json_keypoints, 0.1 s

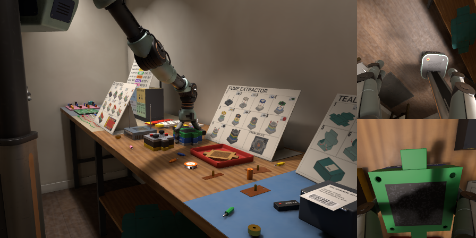R 496 -482 17, 0 0 -100, 63 -78 0, 94, tips 0 -57 146, 12 55 147, -12 55 147. L 367 308 222, 0 0 -100, 0 -100 0, 126, tips 0 75 145, 12 -74 147, -12 -74 147. Base. Camera -797 -615 350, 97 13 -18, 14 -99 0
{"right": {"points": [496.7, -481.5, 136.8, 460.4, -437.2, 16.9, 532.2, -526.1, 16.7], "thumb": [0.0, -56.7, 146.2], "index": [11.5, 54.7, 146.9], "middle": [-11.5, 54.6, 147.1]}, "left": {"points": [367.3, 308.4, 341.7, 367.1, 235.3, 221.7, 367.1, 381.4, 221.7], "thumb": [0.0, 75.1, 145.4], "index": [11.5, -74.1, 146.5], "middle": [-11.5, -74.1, 146.5]}, "base": [0.0, 0.0, 0.000]}

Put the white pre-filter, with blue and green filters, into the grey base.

{"right": {"points": [496.9, -481.5, 156.1, 465.1, -442.7, 36.2, 527.7, -520.2, 35.9], "thumb": [0.0, -33.1, 146.2], "index": [11.5, 34.8, 146.9], "middle": [-11.5, 34.9, 147.1]}, "left": {"points": [367.3, 308.5, 341.7, 367.2, 235.4, 221.7, 367.2, 381.5, 221.6]}, "base": [0.0, 0.2, 0.000]}
